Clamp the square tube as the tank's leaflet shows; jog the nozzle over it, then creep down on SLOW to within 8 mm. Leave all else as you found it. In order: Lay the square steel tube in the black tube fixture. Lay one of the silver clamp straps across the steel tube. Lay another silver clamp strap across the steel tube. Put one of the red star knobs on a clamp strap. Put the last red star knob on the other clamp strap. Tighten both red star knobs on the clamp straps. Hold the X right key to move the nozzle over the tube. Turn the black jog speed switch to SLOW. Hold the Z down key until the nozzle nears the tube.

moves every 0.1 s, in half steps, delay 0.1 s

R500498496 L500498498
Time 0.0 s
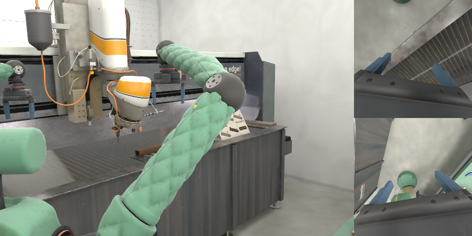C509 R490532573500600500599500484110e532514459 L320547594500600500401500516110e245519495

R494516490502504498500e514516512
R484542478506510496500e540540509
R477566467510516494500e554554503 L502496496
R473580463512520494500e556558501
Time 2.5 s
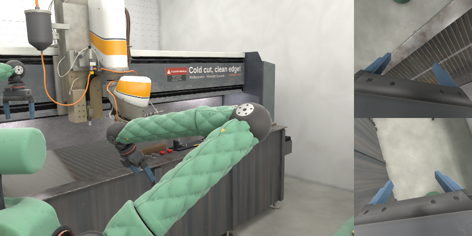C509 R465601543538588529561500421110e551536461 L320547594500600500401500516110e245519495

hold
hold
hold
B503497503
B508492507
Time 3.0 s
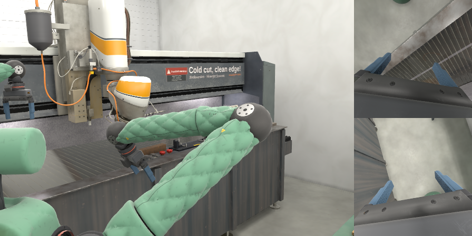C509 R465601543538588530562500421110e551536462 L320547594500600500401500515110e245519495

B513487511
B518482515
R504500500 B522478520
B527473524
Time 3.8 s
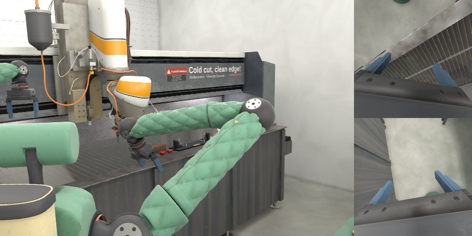C509 R471601573534588534572500430110e567536505 L320547604500600500400500502110e260519496

B543459537
B543459538
B543459538
B543459537
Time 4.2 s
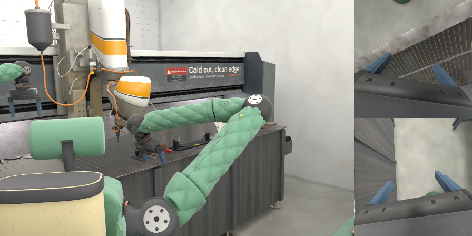C509 R473602598529588538579500439110e576536541 L320547612500600500400500490110e272519497

B543460536
B540461535
B537464532
B535467530
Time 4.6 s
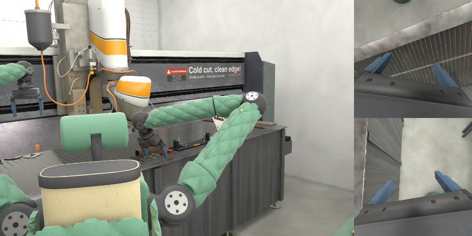C509 R472602622525588541585500448110e580536576 L318547619500600500402500480110e282519500

B532469528
B527473524
B523478520
B519482516
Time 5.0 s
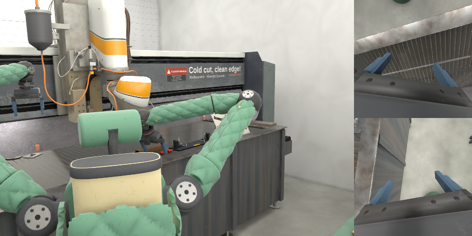C509 R470602639522588543589500454110e581536601 L317547624500600500404500472110e290519502

B513487512
B508492507
B504496503
B502494503
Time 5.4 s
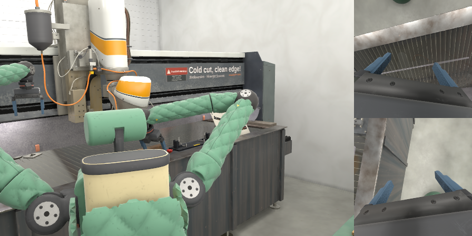C509 R469601644521588543590500457110e581536609 L316547625500600500405500470110e292519503

B505487505
B509479508
B512471511
B515462514
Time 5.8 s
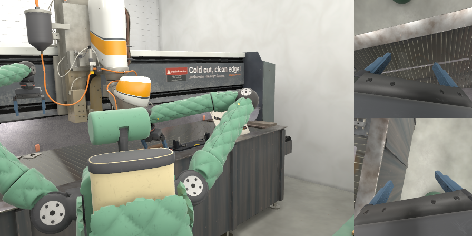C509 R472601650520588544591500459110e586536618 L320547628500600500405500468110e300518507

B519455517
B522450520
B523446521
B525441523
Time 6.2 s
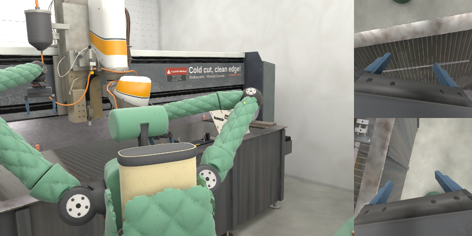C509 R480601667517588545593500464110e596536641 L330547636500600500407500462110e317518513

B527438524
B527437524
B527436524
B526439523
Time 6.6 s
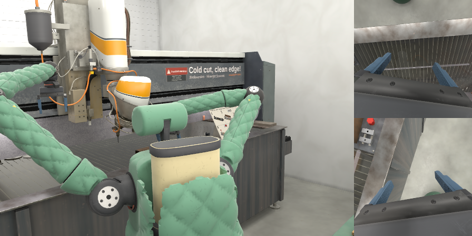C509 R490602688514588546596500471110e607536671 L342547646500600500410500456110e338519522

B525441523
B524445521
B521451519
B518458517
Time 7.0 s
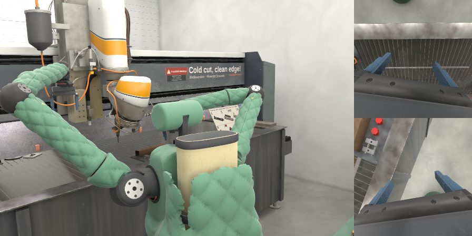C509 R497602708511588547597500477110e614536698 L353547656500600500413500450110e356519532

B515464514
B512472510
B508480508
B504489504
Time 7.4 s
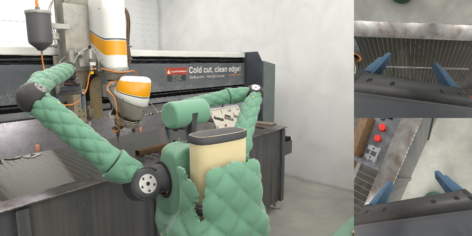C509 R500602718509588547598500481110e618535712 L357547662500600500415500447110e365519537

B501495503
B498493508
B495485516
B492476525
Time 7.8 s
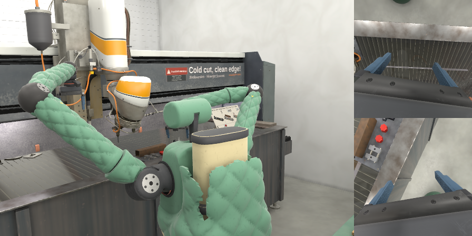C509 R499601718508588548599499484110e618536717 L357548658501600500417501445110e370519534

B490468533
B488460542
B486453549
B485446555
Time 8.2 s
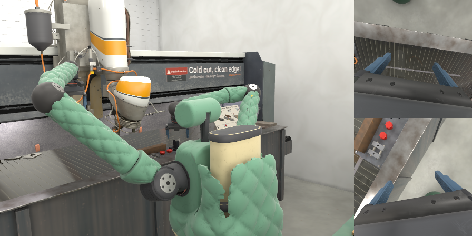C509 R498601720502588548600500496110e616536733 L366547642500600500424500435110e393518521

B484442559
B482437564
B482436565
B482433568
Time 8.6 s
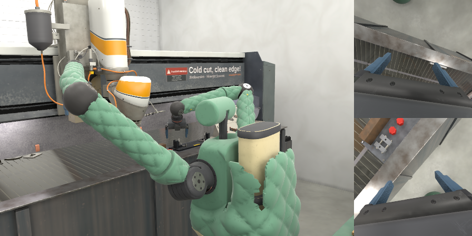C509 R497601721493588548599500514110e610536756 L381547621500600500438500422110e429518507

B482433569
B482434567
B483438563
B484441561
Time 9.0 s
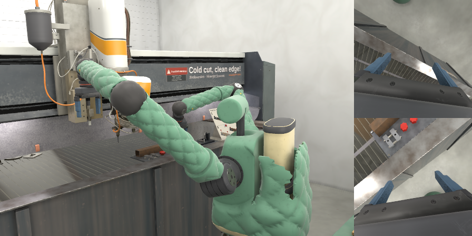C509 R494601723484588545594500534110e597536779 L401547601500600500455500411110e471519499

B485446555
B486453548
B488458543
B490467534
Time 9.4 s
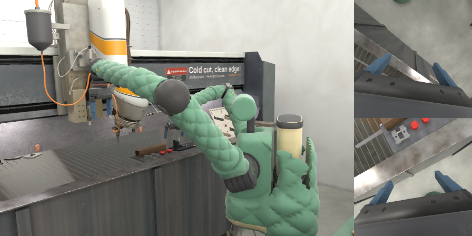C509 R492601724477588542588500548110e586536795 L418547589500600500469500405110e503519499

B492474527
B495484516
B498492507
B498495502
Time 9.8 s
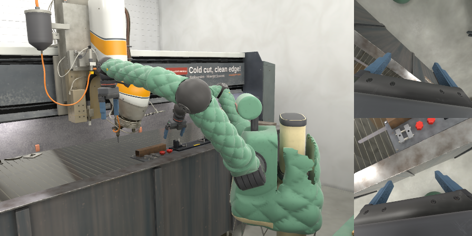C509 R491601724475588541585500553110e581536800 L425547585500600500474500403110e515519500

B496490499
B493481498
B490472498
B486464497
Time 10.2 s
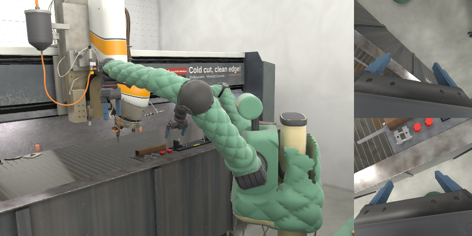C509 R496601730475588541585499553110e587536808 L429547591500600500474501403110e520518507

B483458496
B480450495
B479445495
B477442495
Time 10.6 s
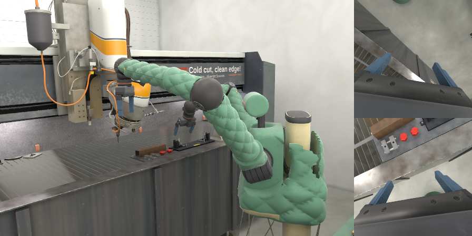C509 R511601750475588541586500551110e603536826 L443547613500600500473500404110e532518527

B476438495
B475436495
B474435494
B475436494
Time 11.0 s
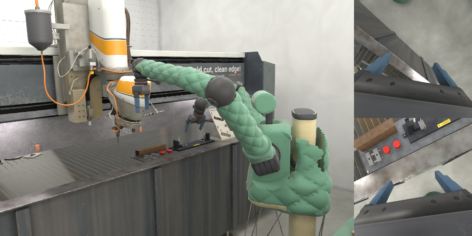C509 R531601776476588542587500550110e623536850 L460547639500600500471500404110e548519551

B477440495
B478444495
B480449496
B482455496
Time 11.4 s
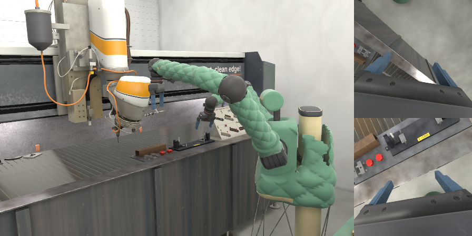C509 R549601799477588542587500549110e642536871 L477547664500600500470500405110e563519574

B485461497
B488468497
B491477498
B494485499
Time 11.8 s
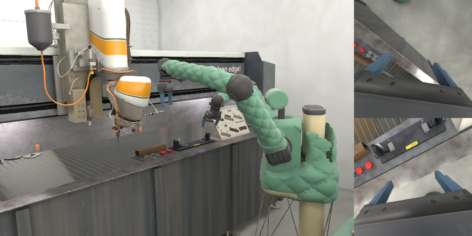C509 R560601812477588542588500548110e653536883 L486547677500600500469500405110e571519587

hold
hold
hold
hold
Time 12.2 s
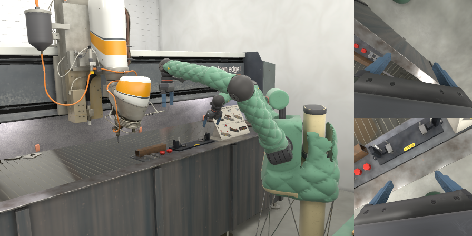C509 R560601812477588542588500548110e654536884 L486547677500600500469500405110e572519588

hold
L506496502
hold
L502498496
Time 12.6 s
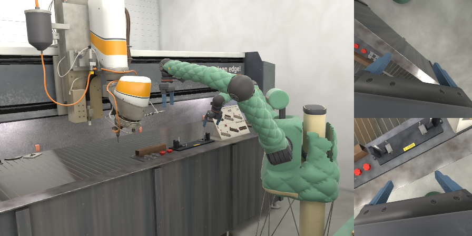C509 R560601813477588542588500548110e654536884 L487547678500600500469500405110e572519588

L502498492500498500500
L504498490500496500500
L506496488500496502500
L508496484502496502500e504498498
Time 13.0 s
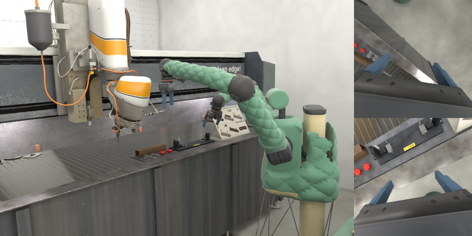C509 R560601812477588542588500548110e654536884 L487547675500600500471500404110e573519586

L508496482502494500500e508496498
R502498500 L508496478502492500500e506498496
L507498476500492502500e508502492
L509498472500492502500e510502490
